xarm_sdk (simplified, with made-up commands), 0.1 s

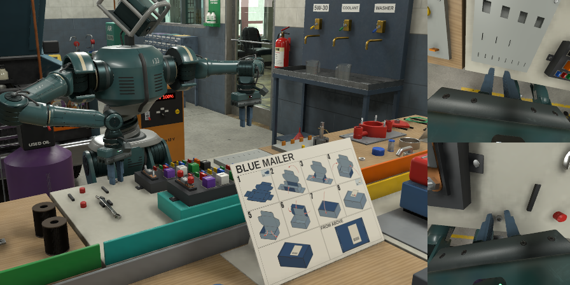R 291 -190 862, 1 0 -100, 34 -94 0, 25. L 346 321 997, 0 0 -100, -2 -100 0, 20. Base. Camera 1672 -718 1431, -79 53 -29, 56 83 0
right.set_servo_cartesian([291.0, -190.1, 862.2, 179.7, -0.3, 19.9])
right.set_gripper_position(192)
left.set_servo_cartesian([346.3, 320.5, 997.2, -180.0, -0.2, -1.0])
left.set_gripper_position(156)
base.move(0.0, 0.0, 0.0)

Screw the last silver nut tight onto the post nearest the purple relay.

right.set_servo_cartesian([290.9, -190.1, 862.2, 179.7, -0.3, 19.4])
right.set_gripper_position(53)
left.set_servo_cartesian([346.3, 320.6, 997.1, -180.1, -0.2, -0.9])
base.move(0.0, -0.1, 0.0)
